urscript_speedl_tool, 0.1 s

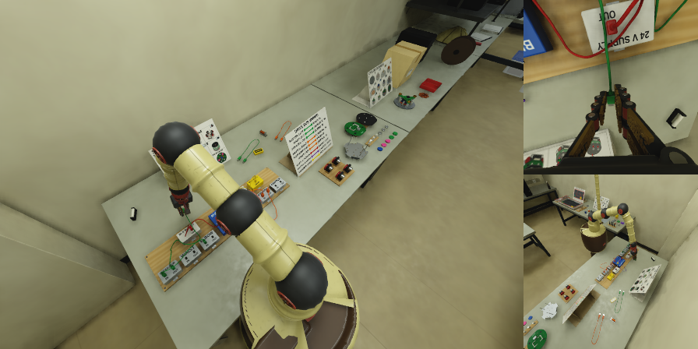R -415 994 509, -24 97 7, -82 -16 -55, 15. Base. Camera 1076, 0 80 61, 100 -1 0

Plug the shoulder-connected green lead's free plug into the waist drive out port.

speedl(in_tool([-0.017, 0.035, -0.161, 0.07, -0.39, -0.58]), a=5)
rq_move(255)
set_base([0.000, 0.000, 0.00])
